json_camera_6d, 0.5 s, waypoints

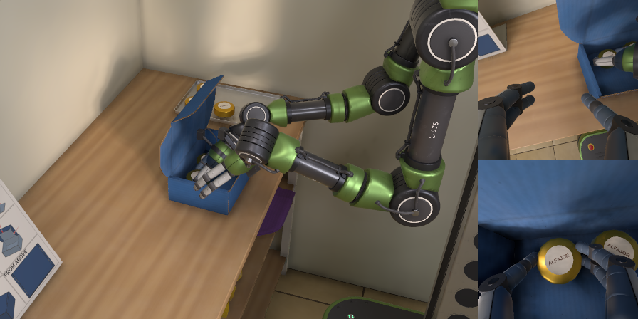R -112 46 1752, -57 53 63, 35 -54 77, 56, tips 0 -36 145, 12 34 146, -12 38 146. L -60 56 1511, -61 50 62, 56 -28 78, 71, tips 0 45 145, 12 -44 147, -12 -44 146. Base. Camera 1094, 4 -81 -59
{"right": {"position": [-0.112, 0.046, 1.752], "rotation": [-0.748, -0.653, -0.121, 0.346, -0.539, 0.768], "gripper": 0.056, "thumb": [0.000, -0.036, 0.145], "index": [0.012, 0.034, 0.146], "middle": [-0.012, 0.038, 0.146]}, "left": {"position": [-0.060, 0.056, 1.511], "rotation": [-0.566, -0.817, 0.112, 0.560, -0.281, 0.780], "gripper": 0.071, "thumb": [0.000, 0.045, 0.145], "index": [0.012, -0.044, 0.147], "middle": [-0.012, -0.044, 0.146]}, "base": [0.000, 0.000, 0.000]}

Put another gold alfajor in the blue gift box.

{"right": {"position": [-0.101, 0.018, 1.730], "rotation": [-0.726, -0.672, -0.147, 0.346, -0.541, 0.766], "gripper": 0.060, "thumb": [0.000, -0.040, 0.145], "index": [0.012, 0.038, 0.147], "middle": [-0.012, 0.041, 0.147]}, "left": {"position": [-0.060, 0.056, 1.511], "rotation": [-0.566, -0.816, 0.113, 0.560, -0.281, 0.780], "gripper": 0.071, "thumb": [0.000, 0.045, 0.145], "index": [0.012, -0.044, 0.147], "middle": [-0.012, -0.044, 0.146]}, "base": [0.000, 0.000, 0.000]}
